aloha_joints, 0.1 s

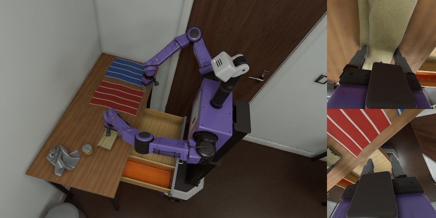R joints 135 47 31 114 91 70 -123, 458 -254 282, 0 0 -100, -50 -87 0, 51. L joints 85 7 60 52 -53 -75 -33, 604 78 134, 0 0 -100, -100 9 0, 81. Torso joints 829. Base. Camera 302 655 1365, 0 -58 -82, -97 -20 14
[1.487, 0.129, 1.053, 0.901, -0.929, -1.307, -0.568, 0.86, 2.351, 0.820, 0.545, 1.997, 1.588, 1.221, -2.143, 0.54, 0.829, 0.000, 0.000, 0.000]

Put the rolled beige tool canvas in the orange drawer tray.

[1.490, 0.133, 1.051, 0.909, -0.931, -1.304, -0.565, 0.83, 2.351, 0.820, 0.545, 1.998, 1.588, 1.221, -2.142, 0.54, 0.829, 0.000, 0.000, 0.000]
